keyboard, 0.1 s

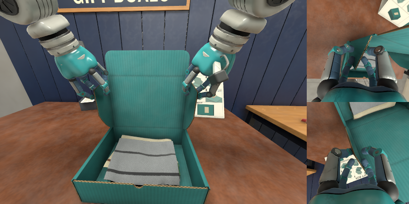R 118 82 293, -17 86 48, -40 -51 76, 27, tips 0 -20 122, 21 0 123, 0 21 123, -21 0 123. L -164 87 308, 20 86 46, 45 -50 74, 26, tips 0 21 123, 21 0 123, 0 -19 123, -20 0 123. Base. Head 0 22. Camera 331, 0 37 93, 100 0 0

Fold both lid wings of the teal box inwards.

R> a2 s1 e2 thumb 0 -1 1 L> d2 q2 x2 middle 0 -1 0
